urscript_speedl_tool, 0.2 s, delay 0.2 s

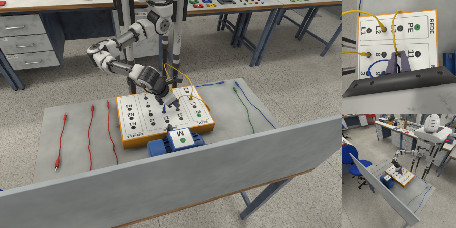R 54 643 643, 50 83 24, 45 -1 -89, 11. Base. Camera 746, 4 74 67, 100 -5 0

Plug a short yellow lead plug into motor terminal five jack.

speedl(in_tool([-0.012, 0.003, 0.022, 0.03, -0.01, 0.02]), a=5)
rq_move(255)
set_base([0.000, 0.000, 0.00])
